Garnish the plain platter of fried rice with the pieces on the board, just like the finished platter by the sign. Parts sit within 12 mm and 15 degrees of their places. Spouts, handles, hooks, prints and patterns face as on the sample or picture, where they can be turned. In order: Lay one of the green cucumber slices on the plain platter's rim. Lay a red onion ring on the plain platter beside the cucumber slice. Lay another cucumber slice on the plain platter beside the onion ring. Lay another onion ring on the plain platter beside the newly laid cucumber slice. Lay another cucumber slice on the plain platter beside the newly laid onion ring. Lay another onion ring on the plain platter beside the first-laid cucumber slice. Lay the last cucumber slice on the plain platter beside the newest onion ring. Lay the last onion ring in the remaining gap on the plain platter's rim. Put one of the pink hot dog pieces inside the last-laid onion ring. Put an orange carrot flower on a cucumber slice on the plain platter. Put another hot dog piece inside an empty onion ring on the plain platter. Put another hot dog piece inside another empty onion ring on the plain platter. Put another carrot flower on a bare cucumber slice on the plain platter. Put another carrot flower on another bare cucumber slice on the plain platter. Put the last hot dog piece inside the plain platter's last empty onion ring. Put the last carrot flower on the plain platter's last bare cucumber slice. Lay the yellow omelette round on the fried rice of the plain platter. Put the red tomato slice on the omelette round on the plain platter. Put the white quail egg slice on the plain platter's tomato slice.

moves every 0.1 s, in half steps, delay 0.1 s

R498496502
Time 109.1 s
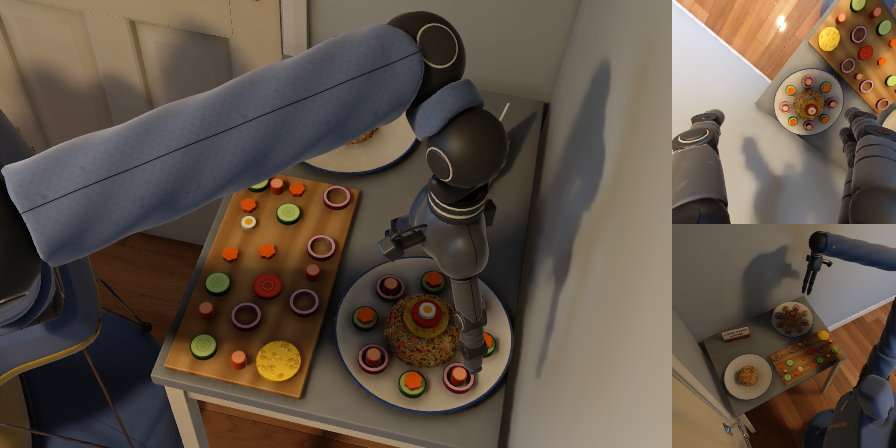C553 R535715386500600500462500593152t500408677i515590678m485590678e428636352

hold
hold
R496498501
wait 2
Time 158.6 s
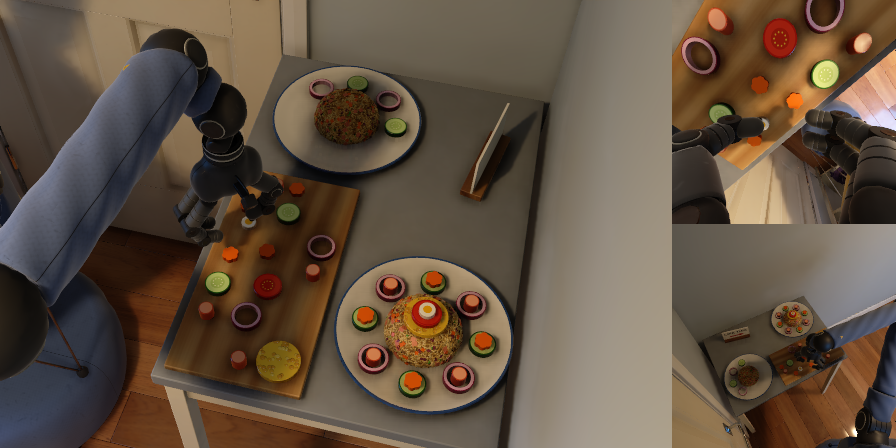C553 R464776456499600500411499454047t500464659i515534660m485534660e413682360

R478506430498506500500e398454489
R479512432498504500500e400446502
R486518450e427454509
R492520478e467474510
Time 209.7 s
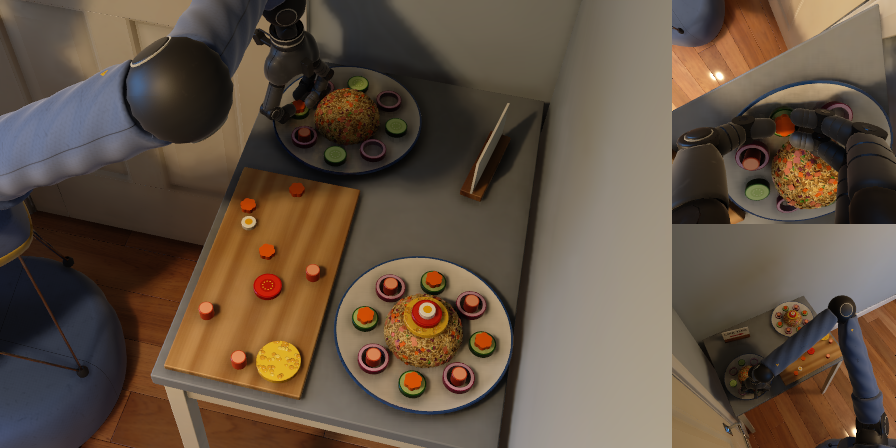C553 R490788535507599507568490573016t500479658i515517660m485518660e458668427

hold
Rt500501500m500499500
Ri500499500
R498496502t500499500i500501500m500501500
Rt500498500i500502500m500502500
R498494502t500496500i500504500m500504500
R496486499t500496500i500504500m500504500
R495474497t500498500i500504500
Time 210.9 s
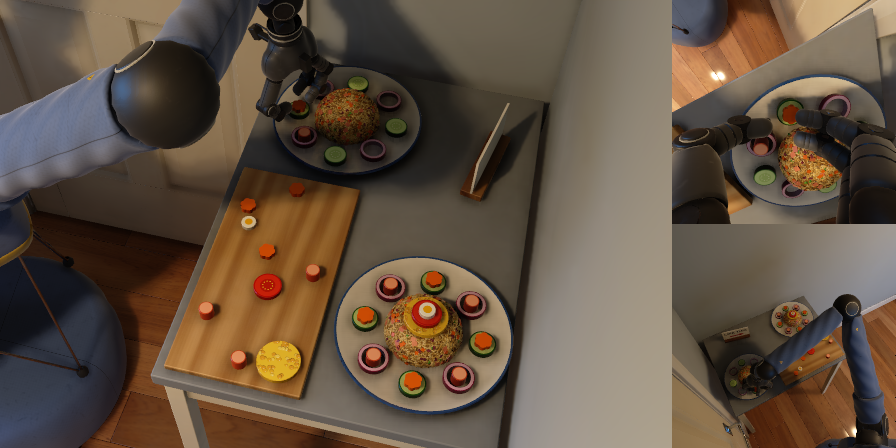C553 R488782531507599508568489573025t500475658i515523660m485523660e455666421

R465474401
R464480399496500501500
R464484397495500503500e467540403
R466486399495502503500e471550406
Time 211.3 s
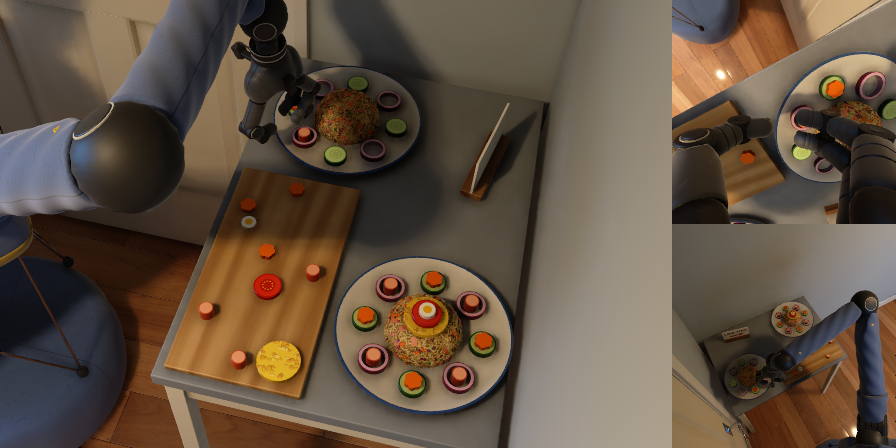C553 R481776508507600507568490572026t500475658i515523660m485523660e444673395

R466488397
R465490401495502503500
R468492416
R475494432
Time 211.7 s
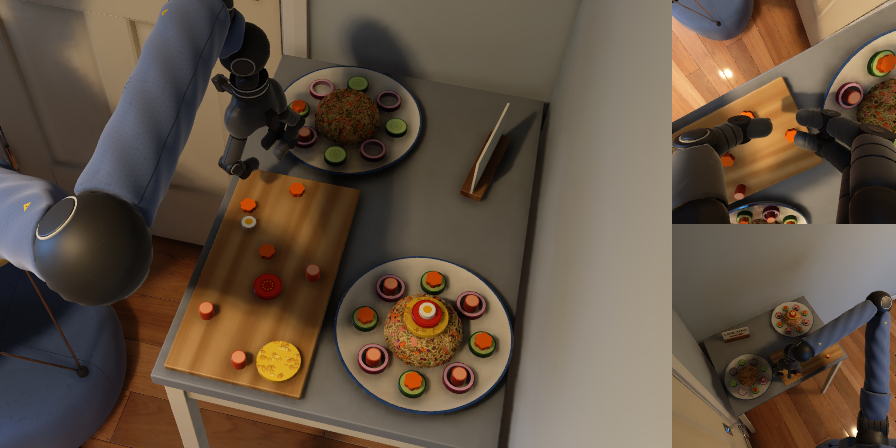C553 R475774488505600506569492572026t500475658i515523660m485523660e438682379

R478494440e464520456
R480494441496500501500e449498461
R478492440496500501500e444492464
R478496440496502501500e444498464
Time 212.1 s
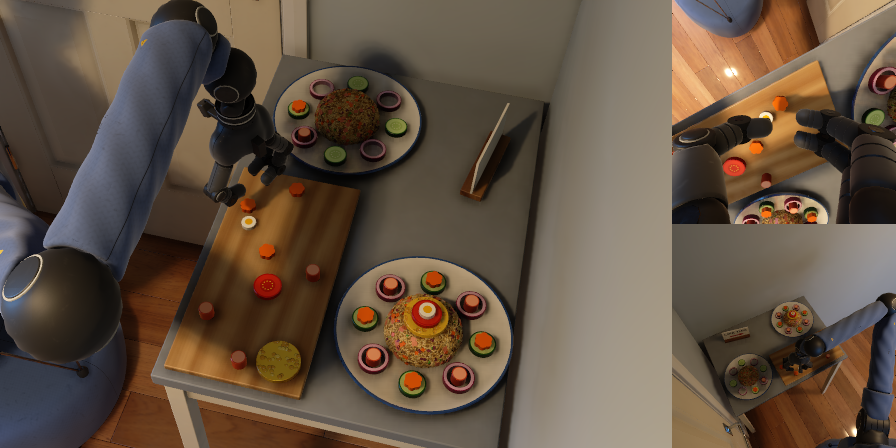C553 R470773473504600505570493572026t500475658i515523660m485523660e427688366

R480496439e440498463
R479496436498500502500e430488465
R477496436498500502500e420476471
R475496434e407466477
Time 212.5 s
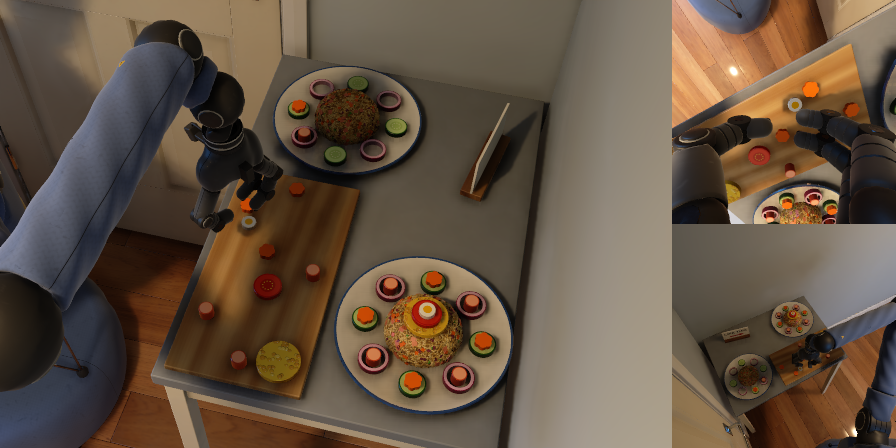C553 R466773459503600504570495571026t500475658i515523660m485523660e411685358

R473498423496502501500e385450482
R469498412e369440491
R467500405e375468482
R467504401498500502500e395494476
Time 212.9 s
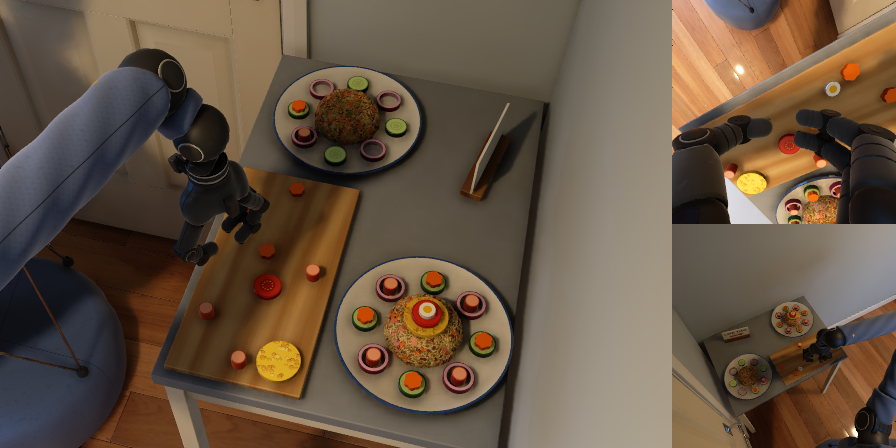C553 R460773441502600502571497571026t500475658i515523660m485523660e385675354

R471514412e409484493
R477520432496502501500e427474505
R485520462e465488503
R494522491498500500500e499506496
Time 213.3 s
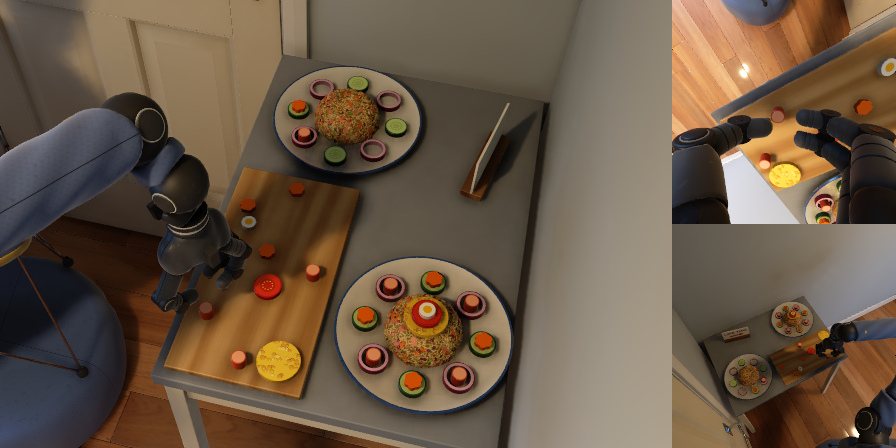C553 R455777425501600502571498571026t500475658i515523660m485523660e371672353

R500514502
hold
R500498502
hold
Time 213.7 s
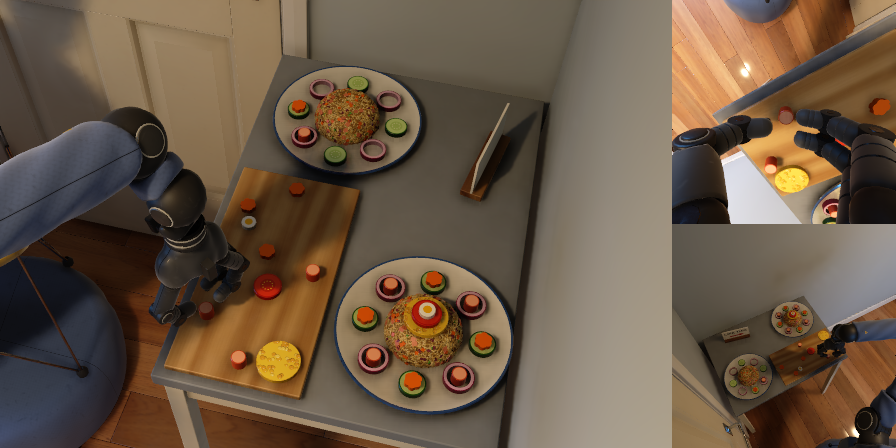C553 R455780424501600501571498571026t500475658i515523660m485523660e370673352

hold
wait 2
R499498504
hold
hold
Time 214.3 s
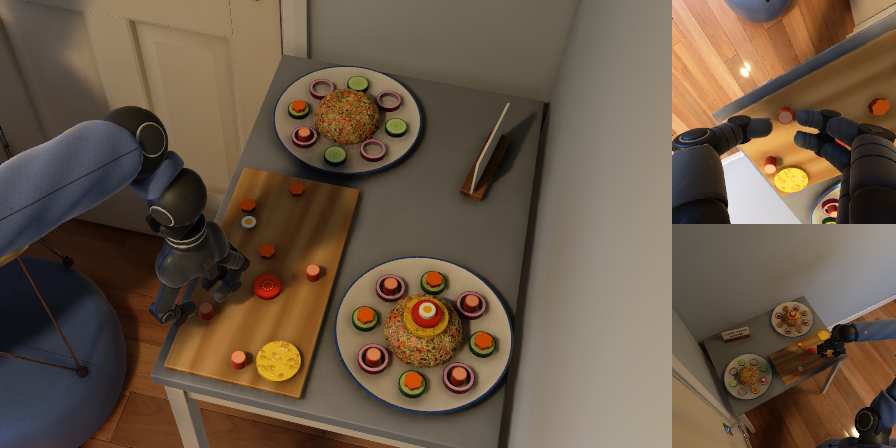C553 R455780424501600501571498571026t500475658i515523660m485523660e371673353

hold
R497518504
R497538504
R498538502
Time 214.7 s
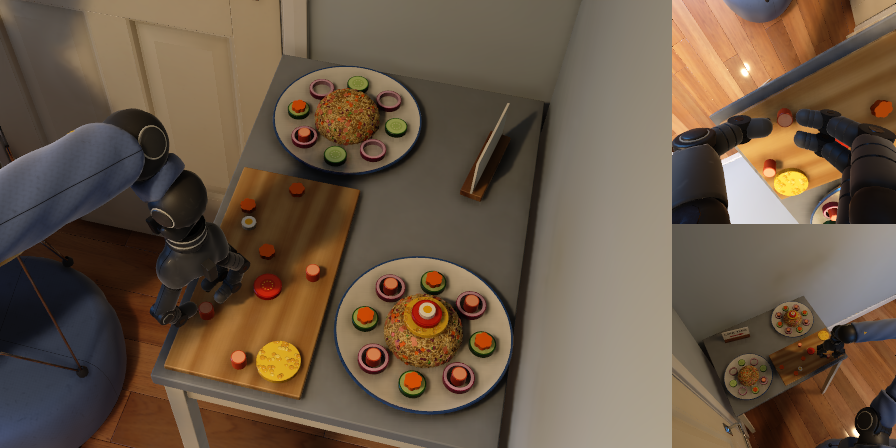C553 R455783424501600501571499571026t500475658i515523660m485523660e372674352

R498524502
R498510502
hold
hold
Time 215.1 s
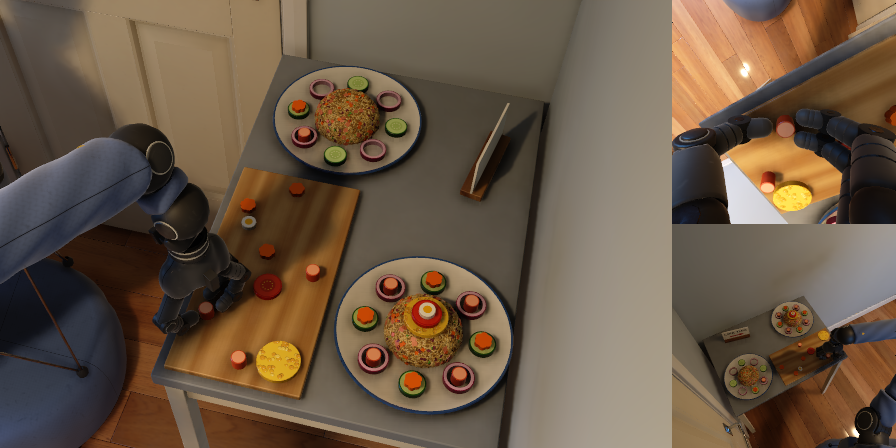C553 R455788424501600501571498571026t500475658i515523660m485523660e375677351

R500498502t500505500i500496500m500496500
R501498504t500506500i500495500m500495500
Rm500495500
Rt500503500i500495500m500495500
Rt500498500i500495500m500499500
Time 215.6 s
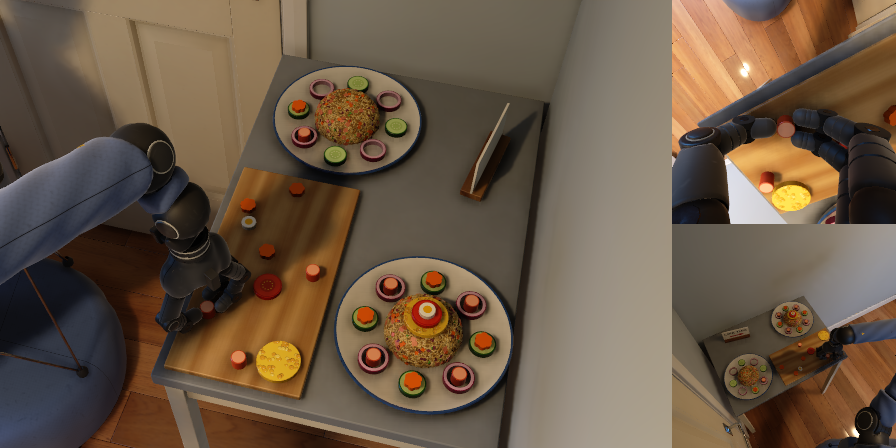C553 R455788425501600501571499571016t500480658i515519660m485519660e375677351

Ri500495500
Ri500495500
Ri500495500
Rt500502499i500500499m500498499
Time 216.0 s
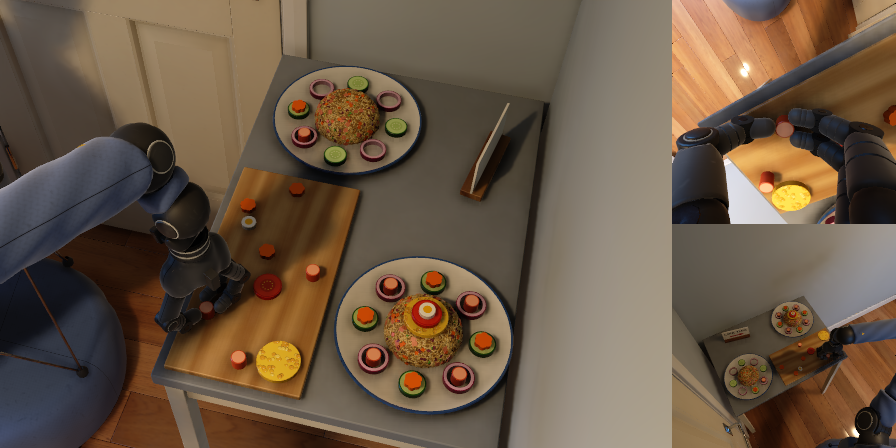C553 R455788425501600501571498571015t500478659i515513660m485518660e375677351

Rt500503499
Ri500501499m500497499
R498496502
R498488502i500499500
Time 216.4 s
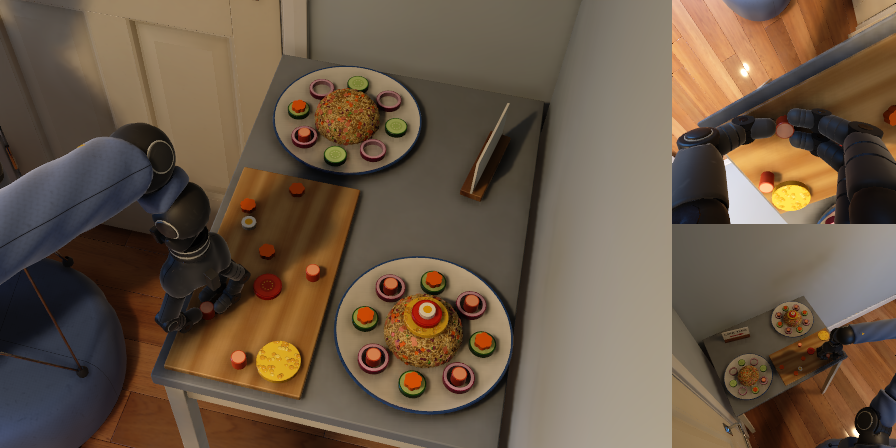C553 R455788425501600501571498571013t500479658i515513659m485518660e375677351

R501480504
R513468517
R525460536
R545462560
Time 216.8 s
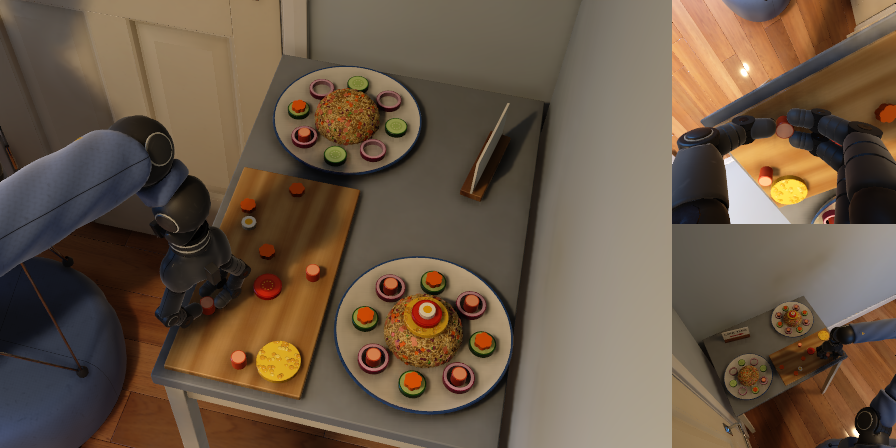C553 R456784426501600501571498571013t500479658i515513659m485517660e376675352

R560470576
R565478579
R559482578e597500534
R554484573e588502537
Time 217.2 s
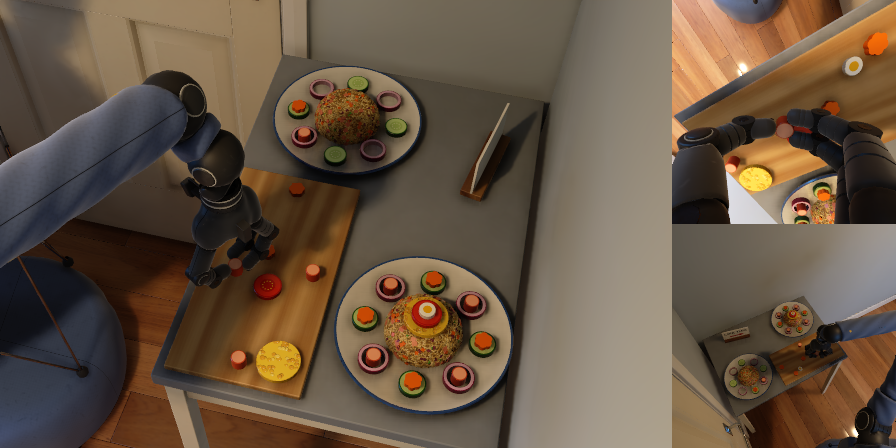C553 R468778440501600500571499571013t500479658i515513659m485517660e393670360

R554488573e578492545
R556488573
R556488575
R558490573e573498552
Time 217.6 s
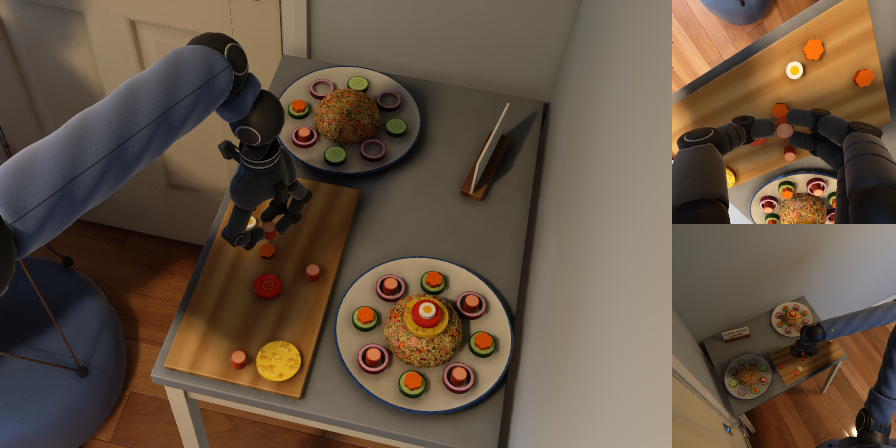C553 R480776456501600500571499570013t500479658i515513659m485517660e412667372

R560492576e572498556
R561494578
R563494582
R566494585
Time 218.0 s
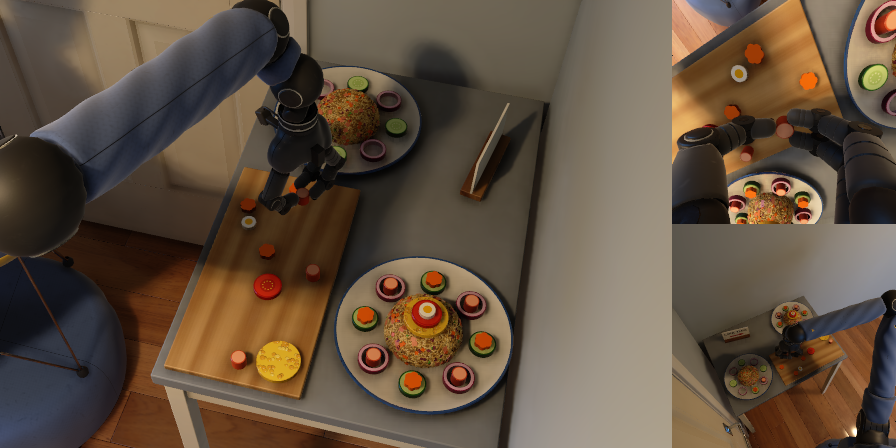C553 R494775473500600500571500570013t500479658i515513659m485517660e427663388

R568496586
R568498586
R568502586
R568506586
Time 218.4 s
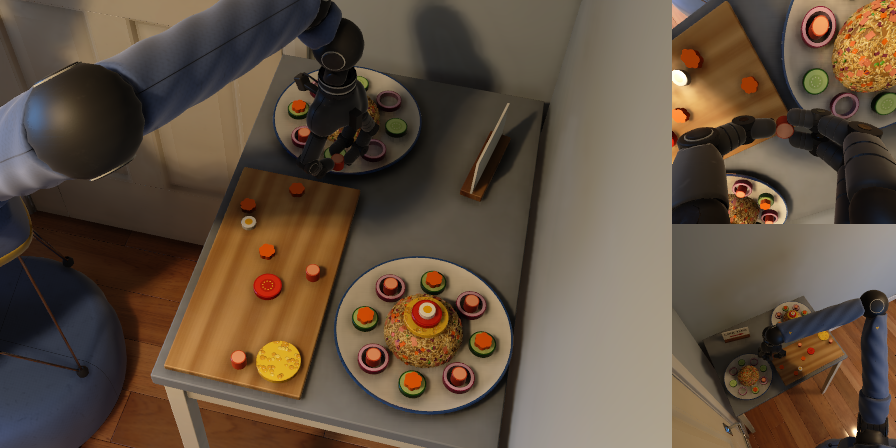C553 R511775494500600500571500570013t500479658i515513659m485517660e442658414

R560512576e559522569
R547520561e565546540
R528524534502500498500e555554509
R510524512e537544491
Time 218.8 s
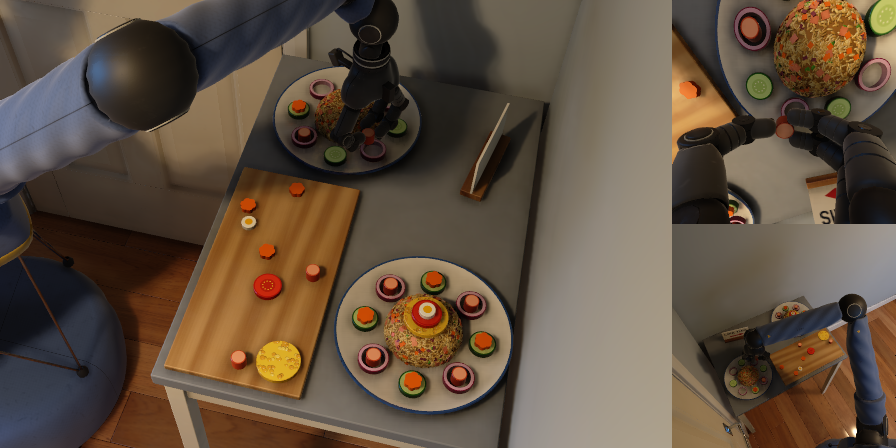C553 R522778508501600500571500570013t500479658i515513659m485517660e452662425

R500514502e519528488
Re510514492
hold
hold
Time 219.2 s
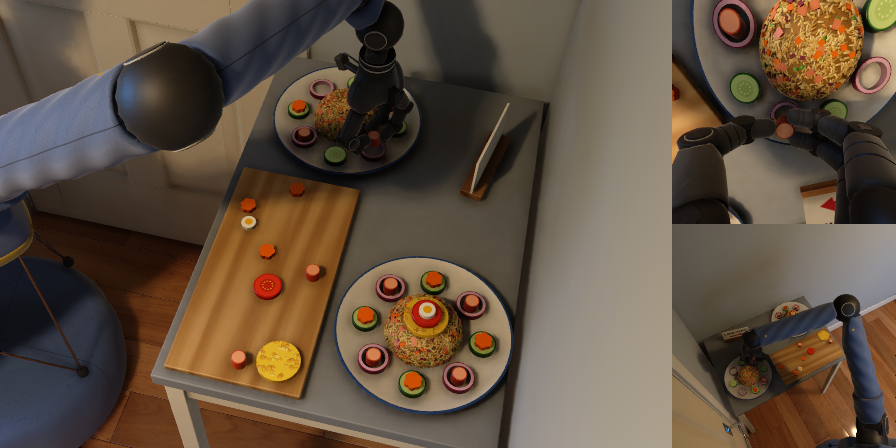C553 R523782510501600501571499570013t500479658i515513659m485517660e456667423

R498498500
hold
R496496499
R496496497
hold
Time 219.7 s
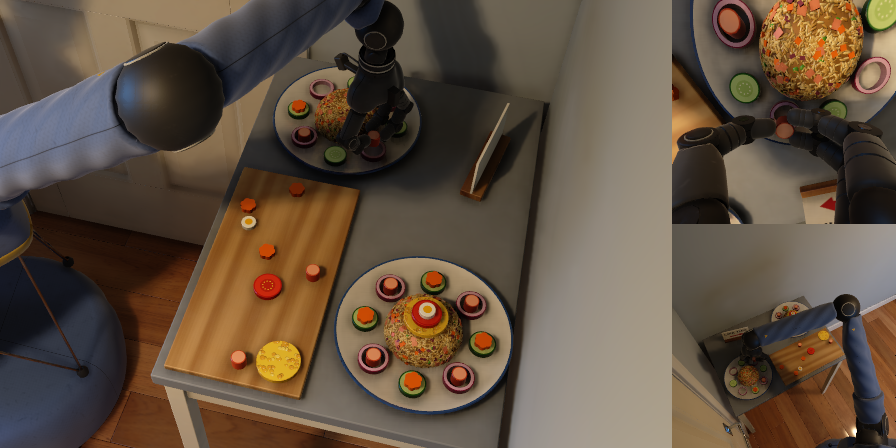C553 R523782510501600501571499570013t500479658i515513659m485517660e456667423

hold
hold
R497510504
R499522506
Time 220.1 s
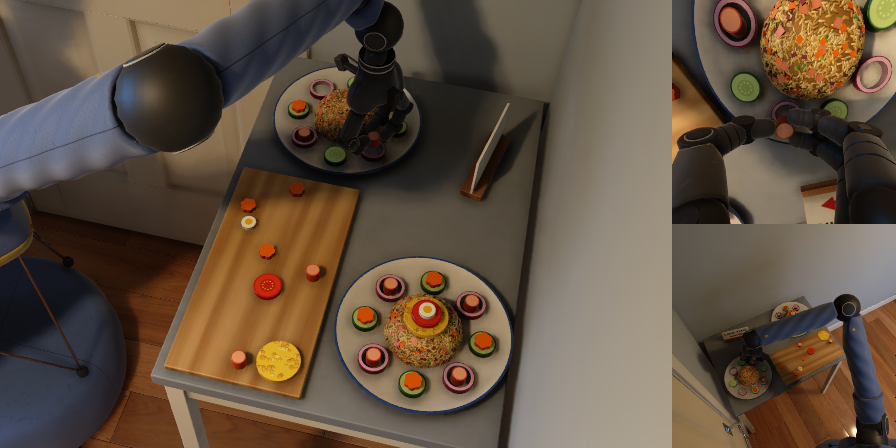C553 R523782509501600501571499570013t500479658i515513659m485517660e456667423

R499526504
R498520502
hold
R496500501
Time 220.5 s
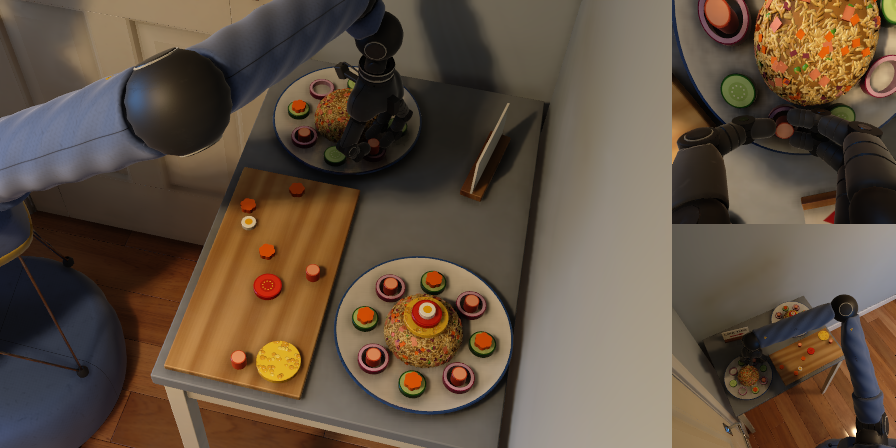C553 R523788510501600501571499570013t500479658i515513659m485517660e458669424

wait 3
R498496500
Rt500501500m500499500
R498498500t500501500m500499500
Rt500498500i500502500m500502500
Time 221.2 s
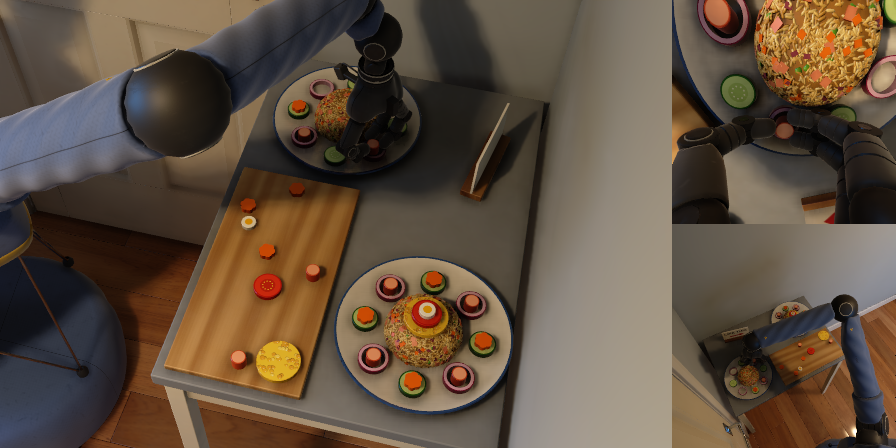C553 R523788510501600501571499570013t500479658i515513659m485517660e458670423

R498498502t500497500i500503500m500503500
Rt500495500i500505500m500504500
Ri500509500m500504500
R498490500t500499500
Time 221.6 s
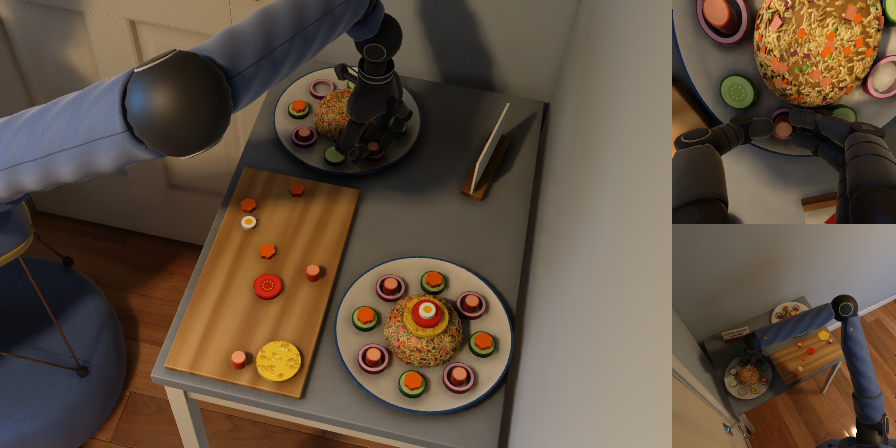C553 R523788510501600501571499570019t500476658i515515659m485520660e458670423

R498478500i500505501
R492468490500496500500
R484462470500490500500
R475462442500484500500i500501500
